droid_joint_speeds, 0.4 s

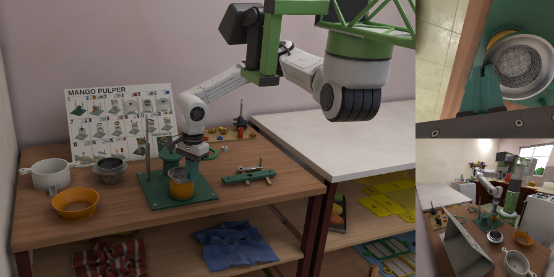R joints 11 94 -114 102 -91 66 -30, 674 261 96, 0 0 -100, 87 50 0, 3. Torso joints 405. Base. Camera -360 632 703, 85 -35 -40, -36 -93 4

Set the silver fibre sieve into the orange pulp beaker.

[0.00, 0.00, 0.00, 0.00, 0.00, 0.00, 0.00, 0.80, 0.000, 0.000, 0.000, 0.000]
